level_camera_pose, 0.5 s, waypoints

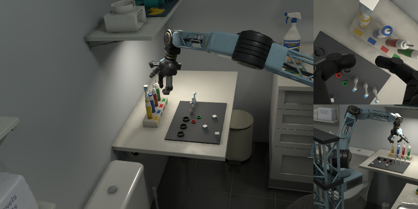R -63 781 1400, -31 95 -1, -26 -7 96, 34, tips 0 -30 158, 30 125 157, 0 28 160, -30 124 157. Base. Camera 1800, -6 52 85, 99 12 0
R484695600469595499474493596034t500500500i500500500m500500500r500500500 B500500500

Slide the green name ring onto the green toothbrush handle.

R526724591453585523531491595034
